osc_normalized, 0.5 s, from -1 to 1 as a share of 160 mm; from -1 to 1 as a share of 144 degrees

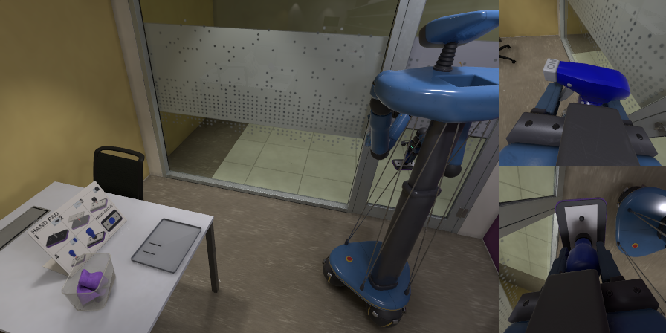R 326 -241 205, 25 -2 -97, -97 -1 -24, 46. L 473 10 465, 70 58 -41, 64 -77 0, 62. Base. Camera -1203 1059 1281, 82 -12 -56, -14 -99 0

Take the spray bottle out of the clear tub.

[0.000, 0.000, 0.000, 0.000, 0.000, 0.000, 0.24, 0.000, 0.000, 0.000, 0.000, 0.000, 0.000, -0.28, 0.014, -0.132, -0.010]
